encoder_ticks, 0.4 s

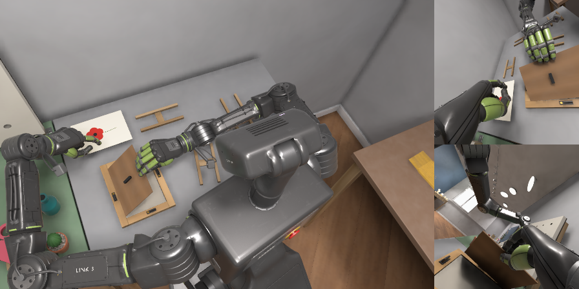R joints 62 30 -93 110 41 12 14, 346 145 907, 10 83 -54, -4 55 84, 0, tips 16 41 125, 21 55 125, 4 53 125, -12 51 122, -28 51 109. L joints 62 60 -48 92 105 -78 -45, 484 276 932, 2 -5 -100, -33 94 -5, 0, tips 33 -78 95, 29 -110 121, 5 -40 64, -10 -38 58, -22 -37 55. Torso joints 352. Base. Camera -121 298 1908, 36 -34 -87, -58 -81 8
2749,2391,988,3303,2514,2186,2212,0,16,41,125,21,55,125,4,53,125,-12,51,122,-28,51,109,2748,2736,1505,3098,3239,1155,1538,0,33,-78,95,29,-110,121,5,-40,64,-10,-38,58,-22,-37,55,352,0,0,2048

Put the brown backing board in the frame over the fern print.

2736,2389,995,3312,2496,2166,2184,0,14,55,120,20,45,122,4,47,122,-13,51,122,-28,51,109,2748,2736,1505,3098,3239,1155,1538,0,32,-78,95,29,-110,121,5,-40,64,-10,-38,58,-22,-38,55,352,0,0,2048
